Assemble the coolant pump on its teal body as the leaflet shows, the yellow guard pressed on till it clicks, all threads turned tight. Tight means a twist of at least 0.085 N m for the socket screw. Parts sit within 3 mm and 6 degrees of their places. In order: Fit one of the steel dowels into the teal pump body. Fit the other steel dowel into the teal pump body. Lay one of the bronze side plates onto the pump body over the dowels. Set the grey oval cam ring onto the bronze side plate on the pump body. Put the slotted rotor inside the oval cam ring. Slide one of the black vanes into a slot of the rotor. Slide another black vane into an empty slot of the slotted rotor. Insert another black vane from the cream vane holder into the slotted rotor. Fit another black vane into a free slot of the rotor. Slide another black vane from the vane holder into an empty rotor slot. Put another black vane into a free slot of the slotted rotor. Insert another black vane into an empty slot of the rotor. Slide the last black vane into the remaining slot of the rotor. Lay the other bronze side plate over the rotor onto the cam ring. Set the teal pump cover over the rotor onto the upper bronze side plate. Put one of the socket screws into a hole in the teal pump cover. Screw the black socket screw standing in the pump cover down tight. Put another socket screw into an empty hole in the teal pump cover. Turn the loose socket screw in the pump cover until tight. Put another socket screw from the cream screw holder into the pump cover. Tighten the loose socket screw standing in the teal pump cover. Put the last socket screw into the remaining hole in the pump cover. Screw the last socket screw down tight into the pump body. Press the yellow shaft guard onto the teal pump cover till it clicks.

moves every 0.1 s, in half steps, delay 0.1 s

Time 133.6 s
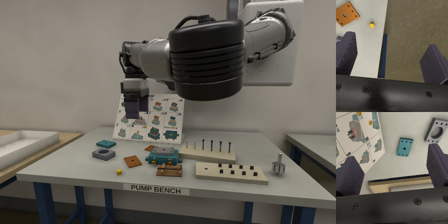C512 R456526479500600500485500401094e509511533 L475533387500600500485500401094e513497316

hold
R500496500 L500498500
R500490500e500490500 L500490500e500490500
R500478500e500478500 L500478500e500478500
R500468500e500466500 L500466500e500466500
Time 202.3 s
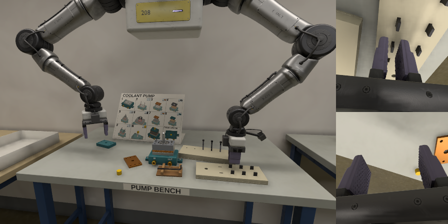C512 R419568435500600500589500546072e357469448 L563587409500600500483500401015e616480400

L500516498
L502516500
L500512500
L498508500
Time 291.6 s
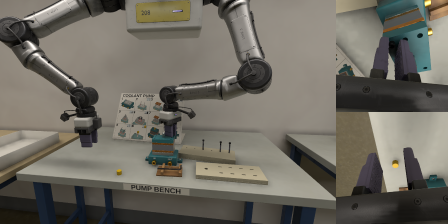C512 R423568410500600500504500600034e363467420 L504568435500600501438501422013e575503399

L521500499
L489500530
L466500541
L465500527
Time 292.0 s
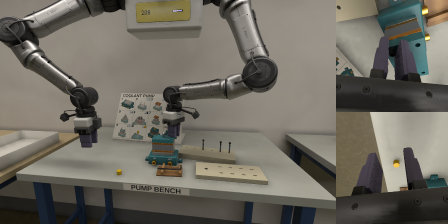C512 R423568409500600500504500600034e363467420 L503569437500600499438499421013e573505401

L479500503
L510500474
L534500459
L538500472
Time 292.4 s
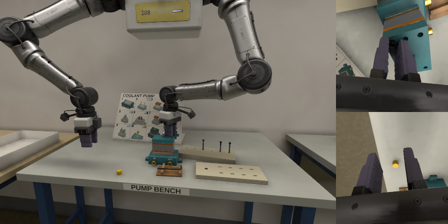C512 R423568410500600500504500600034e363467420 L504569435500600501438501422013e575504399

L521500499
L489500530
L467500542
L471500528
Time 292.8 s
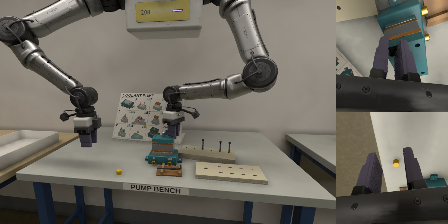C512 R423568409500600500504500600034e363467420 L503569437500600499438499421013e574505401

L488500505
L499500496
hold
hold
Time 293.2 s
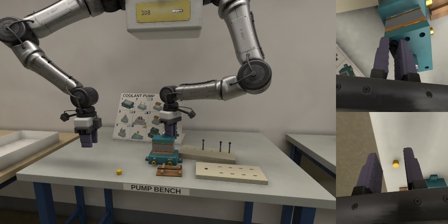C512 R423568409500600500504500600034e363467420 L501568438500600500438500422012e572505401

hold
L508500494500496500500
L513500489500492500488e512494493
hold
L503500497
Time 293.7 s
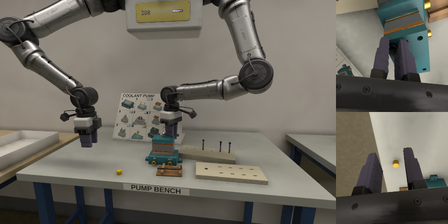C512 R423568409500600500504500600034e363467420 L503569436500600500441500419012e574504400

L500500500
hold
hold
L500500500500504500500
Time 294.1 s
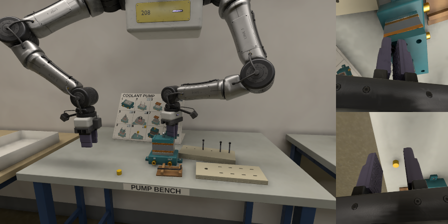C512 R423568409500600500504500600034e363467420 L503569436500600500441500419007e574504400

L500500500500532500500
L500500500500562500500
L500500500500576500500
L500500500500578500500
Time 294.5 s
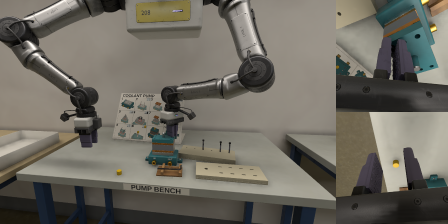C512 R423568409500600500504500600034e363467420 L503569436500600500415500447007e570502393

L500500500500580500500e453476448
L500500500500574500510e460480460
L500500498500546500500
L500500500500518500500
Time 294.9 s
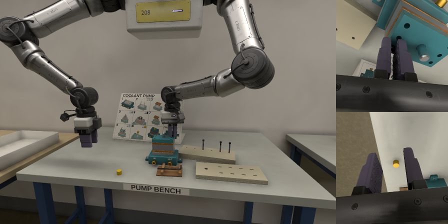C512 R423568409500600500504500600034e363467420 L503569436500600500400500493010e563498385

hold
hold
hold
L498500500500458500495
L498500500500416500500
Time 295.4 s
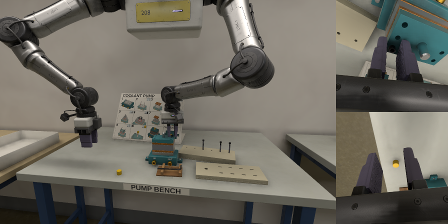C512 R423568409500600500504500600034e363467420 L503568436500600500400500491017e564499387

L504500501500402500500
L502500500498406500500
L500500500498430500500
L500500502500460500500
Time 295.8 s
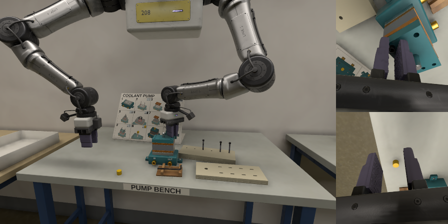C512 R423568409500600500504500600034e363467420 L503568436500600500429500429012e574504400

L491500504500484500500
L483500512500496500500
L479500509
L490500498
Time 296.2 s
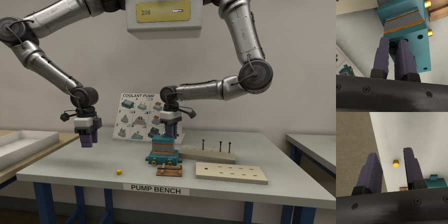C512 R423568409500600500504500600034e363467420 L501568438500600500438500422012e572506403

L516500477
L536500461
L538500472
L521500499
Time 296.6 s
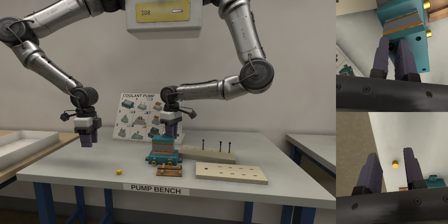C512 R423568410500600500504500600034e363467420 L505569435500600501438501421013e577504400

L491500529
L467500542
L470500530
L487500509
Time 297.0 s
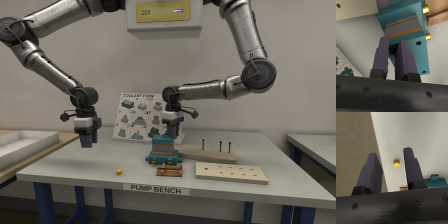C512 R423568409500600500504500600034e363467420 L502568438500600499438499421013e573506404

L499500498
L501500496
hold
hold
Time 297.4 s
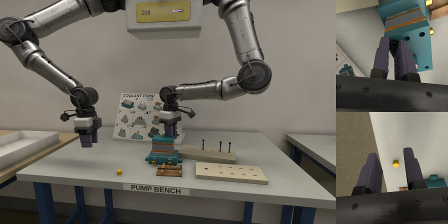C512 R423568409500600500504500600034e363467420 L501568438500600500438500422012e573506403

L508500494500484500500
L513502489500466500500e522500511
L512502495500454500500
L502500499500448500500
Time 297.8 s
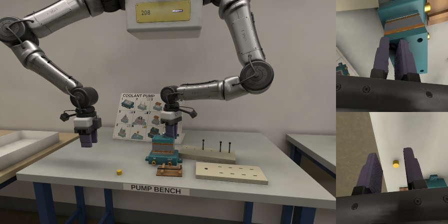C512 R423568409500600500504500600034e363467420 L503569436500600500452500413012e577506406

L500500502500464500500
hold
hold
L499500498500502500487
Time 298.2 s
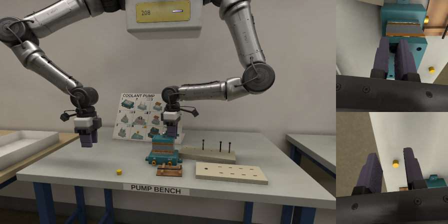C512 R423568409500600500504500600034e363467420 L503569436500600500471500404012e579507409

hold
L500500500
hold
hold
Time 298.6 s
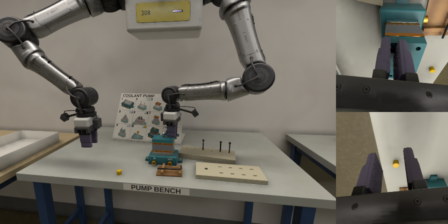C512 R423568409500600500504500600034e363467420 L503569436500600500470500405008e579507409

hold
L500500500500504500500
L500500500500532500500
L500500500500562500500
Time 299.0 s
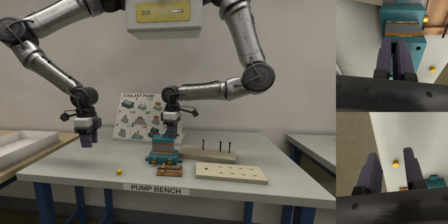C512 R423568409500600500504500600034e363467420 L503569436500600500462500408008e578506407

L500500500500578500500
L500500500500580500500e467482441
L500500500500580500500
L500500500500574500510
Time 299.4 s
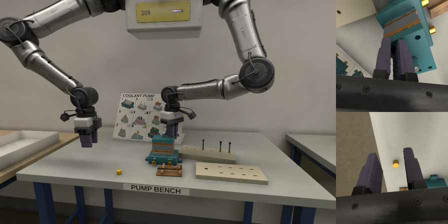C512 R423568409500600500504500600034e363467420 L503569436500600500417500444008e571503396

L500500500500546500500
L500500500500516500500
hold
hold
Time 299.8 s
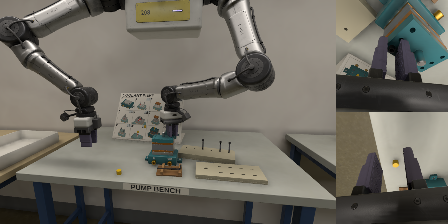C512 R423568409500600500504500600034e363467420 L503569436500600499407500462018e568501392

hold
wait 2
L500488500
L504478501500498500500
L519478507500484500500
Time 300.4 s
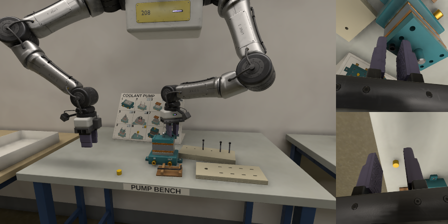C512 R423568409500600500504500600034e363467420 L503566436500600500408500462018e569501392

L538484513500470500500
L559498520500462500500
L571508521500460500500
L576514524500462500500e576490537
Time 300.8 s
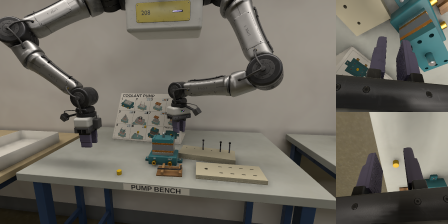C512 R423568409500600500504500600034e363467420 L515565440500600500421500439018e582501398

L576518526500462500500
L574522524500462500500
L572522525500462500500
L567524522500462500500
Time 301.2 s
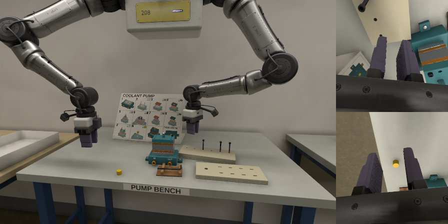C512 R423568409500600500504500600034e363467420 L531569445500600500441500419018e598498407

L557526520500462500500
L542526514500462500500
L525522508500464500500
L512514503500478500500
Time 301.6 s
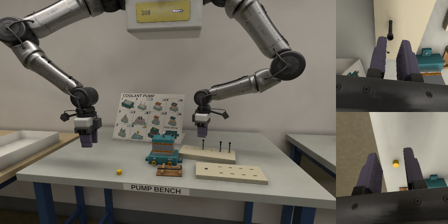C512 R423568409500600500504500600034e363467420 L540575448500600500466500406018e607495415

hold
hold
hold
L500510500
L500520500e491506496
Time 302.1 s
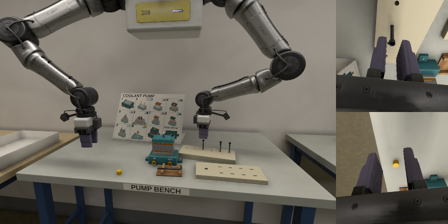C512 R423568409500600500504500600034e363467420 L541575448500600500469500405018e607495416

L500520500e491506496
L499514498e492504498
L500508500
hold
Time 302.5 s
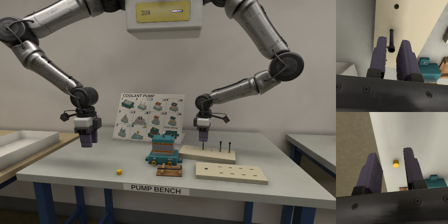C512 R423568409500600500504500600034e363467420 L541579448500600500469500405018e605496415

hold
L500500500500500500481
hold
hold
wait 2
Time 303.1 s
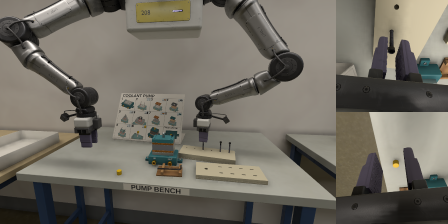C512 R423568409500600500504500600034e363467420 L541580448500600500469500405010e605496415

hold
hold
hold
L500488500
L500474500
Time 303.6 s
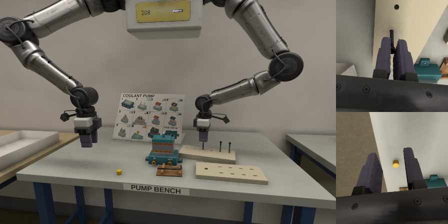C512 R423568409500600500504500600034e363467420 L541579448500600500469500405009e606496415

L500464500
L496458499500496500500
L481452493500484500500
L463450489500470500500
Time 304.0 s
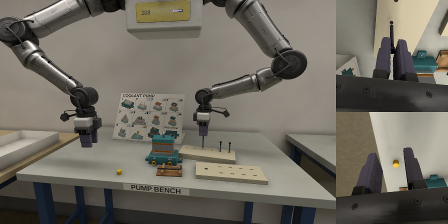C512 R423568409500600500504500600034e363467420 L539569448500600500474500404009e608494415

L446452483500462500500e478518505
L435456478500460500500e467524502
L430458475500462500500
L429460477500462500500
